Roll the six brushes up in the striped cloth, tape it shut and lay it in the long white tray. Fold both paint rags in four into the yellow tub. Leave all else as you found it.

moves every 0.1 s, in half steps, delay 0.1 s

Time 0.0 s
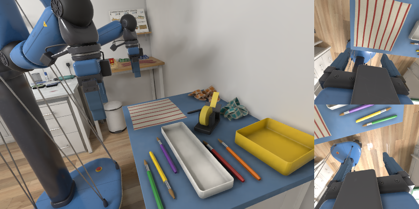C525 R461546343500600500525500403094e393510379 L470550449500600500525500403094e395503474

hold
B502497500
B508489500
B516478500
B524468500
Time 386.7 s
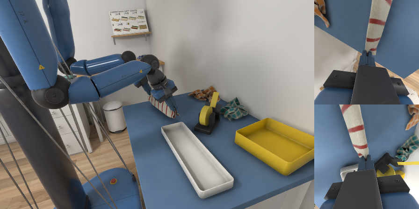C525 R513584409536591518581460543005e427533352 L483584465536591519419540458005e383531456

hold
hold
hold
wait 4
R493500495503500495500 L493500497503498495500
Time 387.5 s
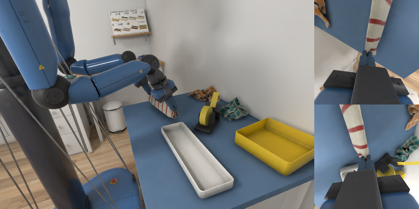C525 R513584409536591518581460543005e427533352 L483584465536591519419540458005e383531456

R486502493504500491500 L487502495506498491500
R484502493505500487500 L484502493506500489500
R486502493505500487500 L484502493506500489500
R488504492506500489500 L486504493507500486500
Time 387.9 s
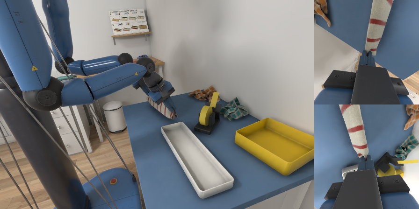C525 R511584408541589521578454542005e423533348 L481584464540589522421546459005e378530457

R488504492508500488500 L487506495506500489500
R488506492506500489500 L487508495506500489500
R488508492506500489500 L489508494506500489500
R489508494506500489500 L487508495506500491500
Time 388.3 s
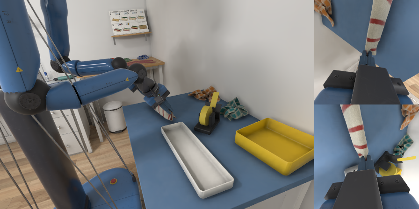C525 R508585406549584525574445539005e416532343 L479586462549583526426555461005e372529460

R486510493504500489500 L487508495506500491500
R489510494504500489500 L487510495506500489500
R491510494506500491500 L489512494504500489500
R491510494506500491500 L489512496504500491500
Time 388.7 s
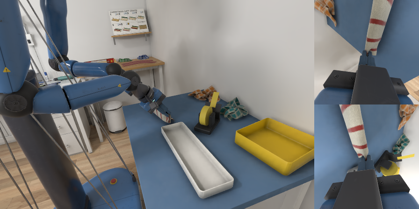C525 R506588405556578528569438537004e411531339 L476588461555578530431563464005e368527464

R491510494504500489500 L491510496506500491500
R491510494504500491500 L491510496506500491500
R491512494504500491500 L489510496504500491500
R491512494504500491500 L489512496505500493500
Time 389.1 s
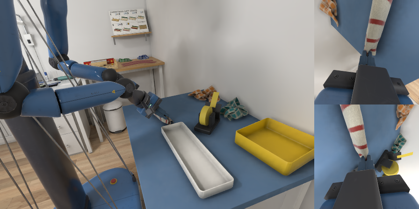C525 R503590404561573531564432535004e408530336 L474590459561573533436569467004e366526468

R491510494504500491500 L491512496505500493500
R493510495504500491500 L491510496504500491500
R493510497504500491500 L493510497504500491500
R493510495505500493500 L493510497505500493500
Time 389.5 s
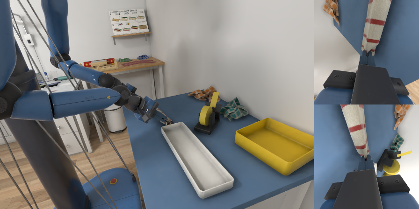C525 R502593403566568534559426532004e406529333 L472593458565567535440574469004e366525472

R493510495505500493500 L495508497503500493500
R495510497503500493500 L493510497503500493500
R495510497503500493500 L493510497503500493500
R495508497503500495500 L496510499503500495500
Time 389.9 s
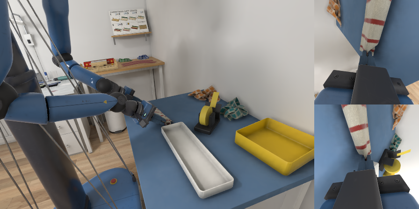C525 R500595402569563536555422530004e405528331 L470595458569563536444578471004e368525474

R495510497503500495500 L496510499503500495500
R497510496503502493500 L496510499503500495500
R497508496503500493500 L498508498503500495500
R498506498
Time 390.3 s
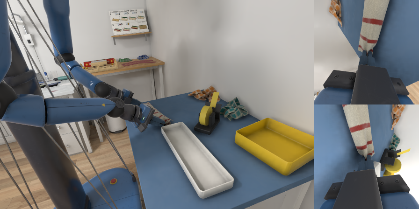C525 R499597402572559537552419528004e404528330 L469597457572559537448581473004e370525476

hold
hold
hold
hold
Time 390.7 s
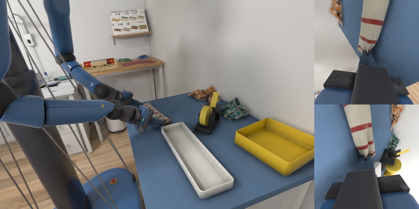C525 R499598402572557538551418527004e404528330 L469598457572558538448581473004e370526476

hold
R502498498500502500510 L498500502502498500510
R502496498 L498498502
R500498500498500500500 L500498500500500500500
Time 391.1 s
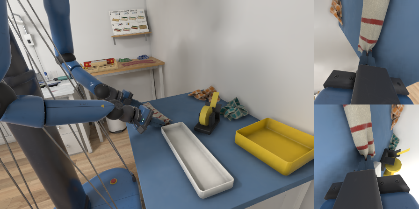C525 R499598401573557538551418527004e404528330 L469598457572558538449582474004e370526476

hold
hold
hold
hold
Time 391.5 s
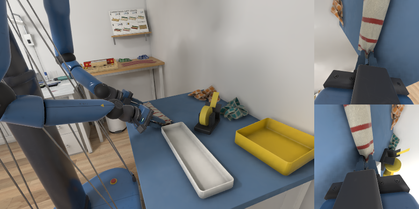C525 R499597401572558537551418528014e404528330 L469597457572557539449582474013e370526477

hold
R493496493 L489500498
R485492489 L479496496500500502503
R485488489 L481492496
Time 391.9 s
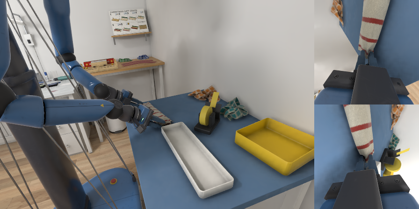C525 R498597401572558537551419528014e404527329 L468597457572557539449582474014e370525478

R490486492500500500503 L487486497498500500504
R497484495495500507500 L492484500494500509500
R502484498491500516506 L496484503491500518503
R504480499490500522500 L501480504490500520500
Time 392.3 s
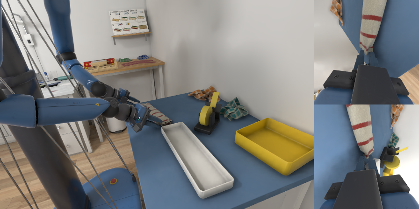C525 R496594399571560536553420529014e401526327 L465595457570561538446580472018e369524481

R504476501489500525500 L502476508488500523500
R507476503487500525500 L504476509487500525500
R509480502487500525504 L506478507487500525504
R509484502487500525500 L507484505487500525500
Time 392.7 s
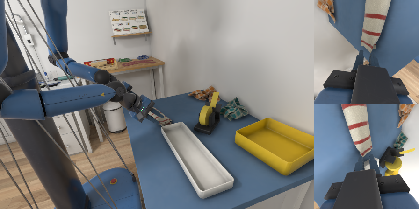C525 R497589399559575530566434535020e402527331 L465590458558575531433566465021e362523473

R509490502487500525500 L507490505487500525500
R511494502487500525500 L509492504487500525500
R511494504487500525503 L509494504489500525503
R509494506487502525500 L511494504489500525500
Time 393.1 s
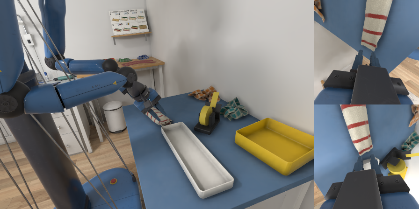C525 R499587399543587522577451541024e410531338 L467587459542588523422548459025e364526463

R509494506487502525500 L511494506487500525500
R511496506487500525500 L513496505487500525500
R514496507487500525503 L513496503487500525503
R514496509487500525500 L515496503487500525500
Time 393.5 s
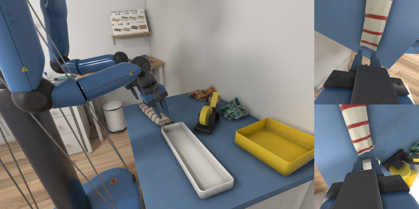C525 R501586401526596513585471545027e421533347 L469586460525596514415528455028e375530456

R514498509487500525500 L517496505487500525500
R514498509487500525500 L517498505487500525500
R514498509486500523500 L517498503488500523500
R507498507493500514500 L511498502495500513500
